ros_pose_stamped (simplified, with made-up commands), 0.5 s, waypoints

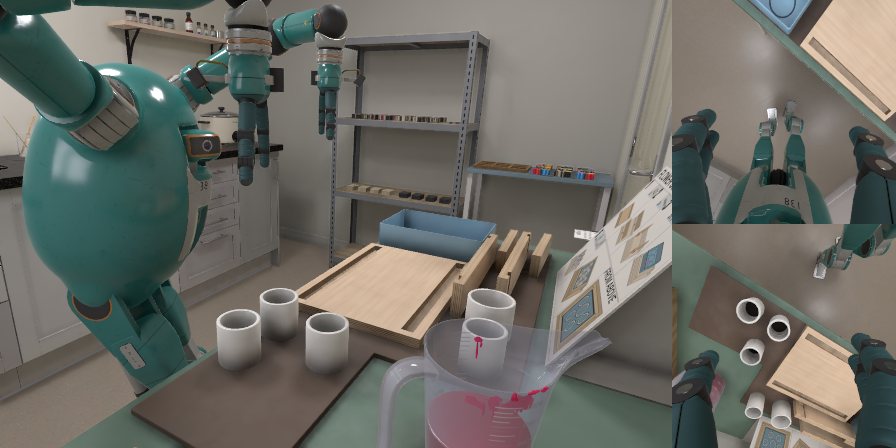R 304 -407 1121, 0 0 -100, 0 100 0, 126, tips 0 -75 146, 12 74 147, -12 74 147. L 439 -7 1144, 0 0 -100, 0 -100 0, 126, tips 0 75 145, 12 -74 147, -12 -74 147. Base. Camera 372 -1016 1214, 9 95 -28, 100 -8 3
right_pose: {position: {x: 0.3045, y: -0.4067, z: 1.1208}, orientation: {x: 0.001, y: 1.000, z: 0.001, w: 0.001}}
right_gripper: {position: 0.1261}
right_thumb: {thumb_x: 0.0000, thumb_y: -0.0749, thumb_z: 0.1456}
right_index: {index_x: 0.0115, index_y: 0.0736, index_z: 0.1467}
right_middle: {middle_x: -0.0115, middle_y: 0.0736, middle_z: 0.1467}
left_pose: {position: {x: 0.4388, y: -0.0073, z: 1.1436}, orientation: {x: -1.000, y: 0.000, z: 0.001, w: 0.000}}
left_gripper: {position: 0.1261}
left_thumb: {thumb_x: 0.0000, thumb_y: 0.0751, thumb_z: 0.1454}
left_index: {index_x: 0.0115, index_y: -0.0741, index_z: 0.1465}
left_middle: {middle_x: -0.0115, middle_y: -0.0741, middle_z: 0.1465}
base: {forward: 0.0000, left: 0.0000, turn_left: 0.000}

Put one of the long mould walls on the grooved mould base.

right_pose: {position: {x: 0.3051, y: -0.4082, z: 1.1214}, orientation: {x: 0.000, y: 1.000, z: 0.001, w: 0.001}}
left_pose: {position: {x: 0.4388, y: -0.0086, z: 1.1430}, orientation: {x: -1.000, y: 0.000, z: 0.000, w: 0.000}}
base: {forward: 0.1457, left: 0.0159, turn_left: -0.300}
